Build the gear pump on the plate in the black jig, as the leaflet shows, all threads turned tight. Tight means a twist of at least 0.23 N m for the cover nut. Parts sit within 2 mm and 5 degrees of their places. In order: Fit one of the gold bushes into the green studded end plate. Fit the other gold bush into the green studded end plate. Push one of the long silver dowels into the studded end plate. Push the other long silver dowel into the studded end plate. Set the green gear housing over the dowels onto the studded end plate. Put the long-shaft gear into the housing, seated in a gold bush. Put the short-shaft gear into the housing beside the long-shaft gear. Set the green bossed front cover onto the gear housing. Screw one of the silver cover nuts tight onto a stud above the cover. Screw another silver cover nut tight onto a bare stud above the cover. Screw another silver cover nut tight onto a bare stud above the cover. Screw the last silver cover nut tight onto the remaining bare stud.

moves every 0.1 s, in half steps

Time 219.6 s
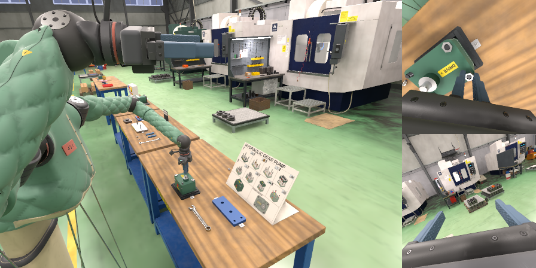C522 R500500355598507518517511402110e403577260 L464696568500600500534500594017e369594637

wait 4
L498494500
hold
hold
L498494500500496500510
L498492500500488500508
L498492500500460500500
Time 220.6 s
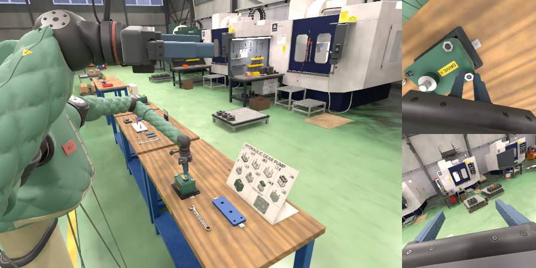C522 R500500355598507518517511402110e403577260 L464696568500600500528500596025e369594637

L498494500500432500500
L496500499500408500500e507506497
L496500499500396500500
L500496502500386500500
L498498502500388500500
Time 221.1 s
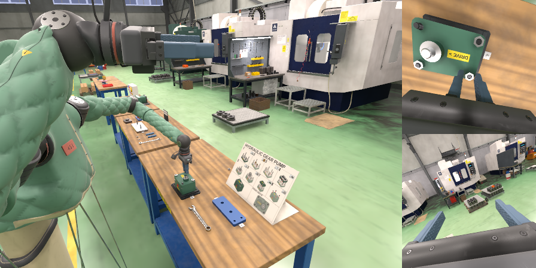C522 R500500355598507518517511402110e403577260 L464695568500600500444500583024e368595636

L498498502500386500500
L498498500500386500500
L498498500500386500500e505510497
L498498500500388498500
L498498502500390498500
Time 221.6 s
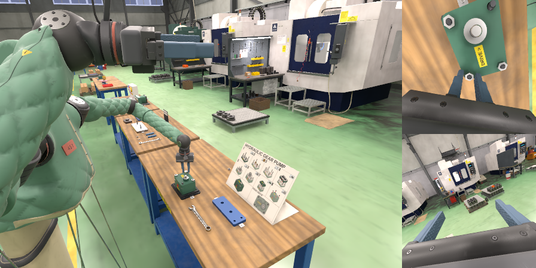C522 R500500355598507518517511402110e403577260 L464696568500600500400500496024e367598636

L496498501500386500500
L498498500500388500500e507508497
L498498500500386500500
L500498500500386500500
L498498502500388500500
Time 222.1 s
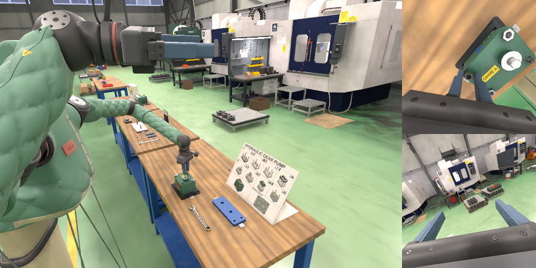C522 R500500355598507518517511402110e403577260 L464696568500600500450500413024e366600636

L498498500500388500500
L498496500500386500500
L498498500500386500500e505510497
L496498501500386500500
L498498502500388500500
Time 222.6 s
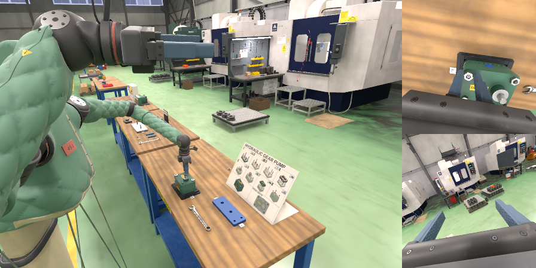C522 R500500355598507518517511402110e403577260 L464696568500600500548500412024e364602636

L498498500500388500500
L498498500500388500500
L498498500500390500500
L498498502500388500500e505512495
L498498502500390500500
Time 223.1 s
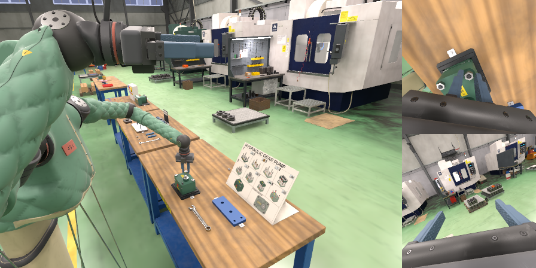C522 R500500355598507518517511402110e403577260 L464696568500600500600500494024e363605635

L498496500500422500500
L498498500
L498498500500494500500
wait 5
L498498502
hold
hold
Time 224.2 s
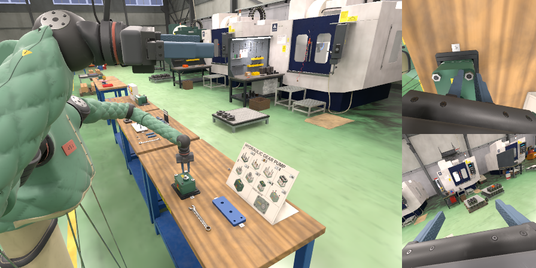C522 R500500355598507518517511402110e403577260 L464696568500600500598500518024e362606635

hold
L498498500500500500488
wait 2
L498498502
L498498502500512500500
L498500502500542500500
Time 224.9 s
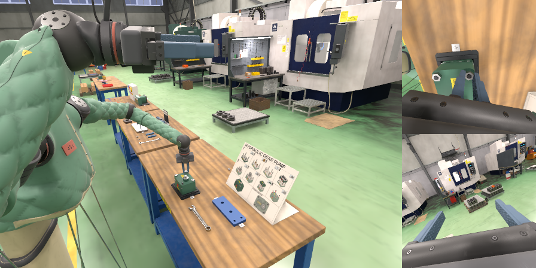C522 R500500355598507518517511402110e403577260 L464696568500600500599500515017e362606635

L500500502500574500500
L500500502500600500500
L500500502500612498500e515492499
L500500502500618498500
L500500502500616498500
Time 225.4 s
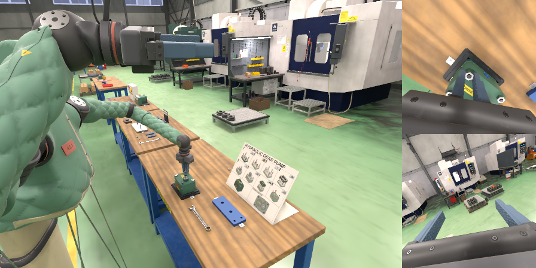C522 R500500355598507518517511402110e403577260 L464696568500600500575500434017e364604635

L500500502500616500500
L500500500500618500500e514490501
L500500500498618498500
L500500500498620498500
L500500500498620500500
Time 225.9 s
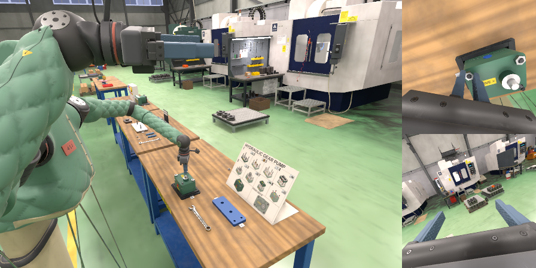C522 R500500355598507518517511402110e403577260 L464696568500600500482500402016e365601636

L500500500500620500500
L500500498498618500500
L500500498498618500500e515492499
L500500498498618498500
L500500498498616498500
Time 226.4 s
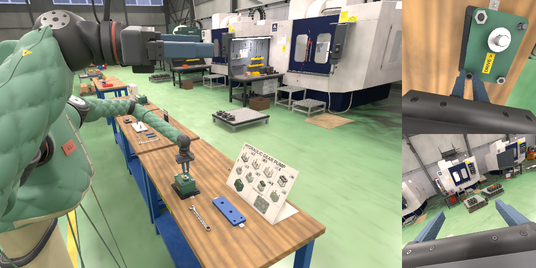C522 R500500355598507518517511402110e403577260 L464696568500600500405500469016e366599636

L498500498498616500500
L498500498500616500500e515492499
L498500498500616500500
L498500498498620500500
L498500498498620500500
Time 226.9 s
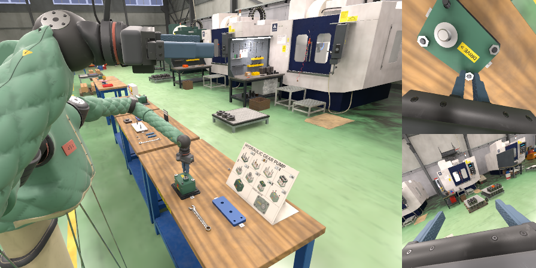C522 R500500355598507518517511402110e403577260 L464696568500600500425500566016e368596636

L498500498498620500500
L498500500500618500500e517492497
L498500500500618500500
L498500500500604500500
L498500500500562500500
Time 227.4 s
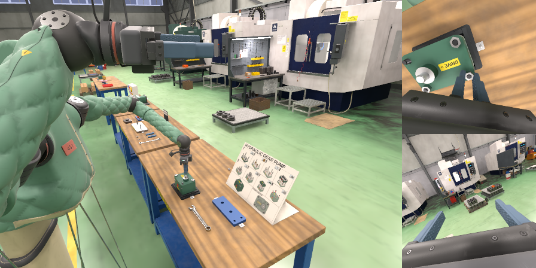C522 R500500355598507518517511402110e403577260 L464696568500600500518500598016e369594636

hold
hold
L498500500498496500510
L496500499498486500509
L496500499500460500500
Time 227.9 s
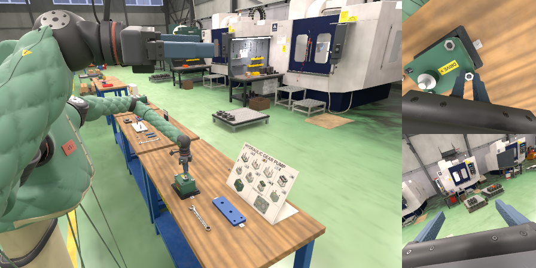C522 R500500355598507518517511402110e403577260 L464696568500600500524500597026e369594637

L498500502500432500500
L498498502500408500500
L498498502500394500500e505510497
L498496500500388500500
L498498500500386500500
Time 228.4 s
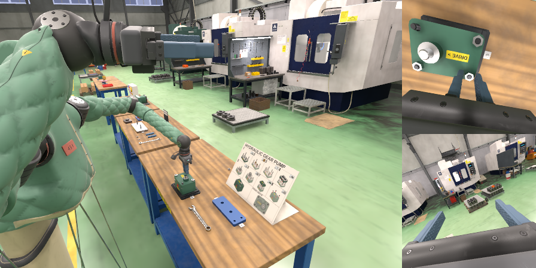C522 R500500355598507518517511402110e403577260 L464696568500600500447500585025e368596636

L496498499500386500500
L498498502500386498500e505512495
L498498502500386500500
L500496500500386500500
L498498500500388500500
